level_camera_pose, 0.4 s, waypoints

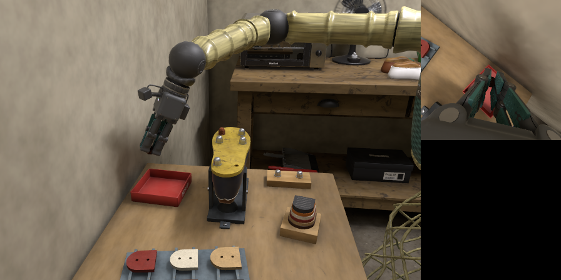R -154 384 818, -42 90 -12, -25 1 97, 11. Camera 535, -1 41 91, 100 2 0
R462596455458590488475501597011

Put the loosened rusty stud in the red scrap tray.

R460614455457590489476501597000
